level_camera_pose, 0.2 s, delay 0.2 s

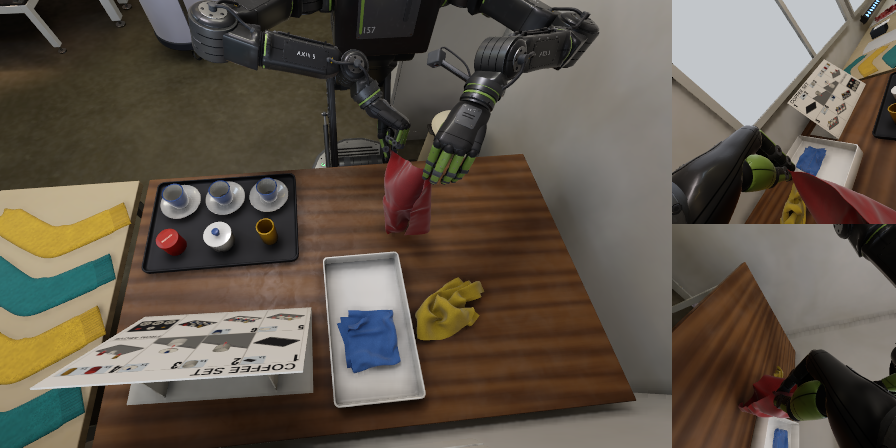R 144 618 505, 0 83 -56, 98 -12 -17, 0, tips 15 41 125, 17 51 125, 6 45 63, -10 43 56, -22 42 51. L 191 490 354, -16 94 -30, 48 34 81, 0, tips 12 -44 125, 22 -51 126, 5 -52 128, -13 -47 122, -27 -49 110. Base. Camera 802, 1 90 44, 100 -1 0
R536654376500583444598488483000t500500500i500500500m500500500r500500500l500500500 L548622339484594470548534581000t500500500i500500500m500500500r500500500l500500500 B500500500

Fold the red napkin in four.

R536648384504591458599491490000t502520492i504482492m500500501l501499501 L547624338485597480567525570000t505476490i497515494m500510495
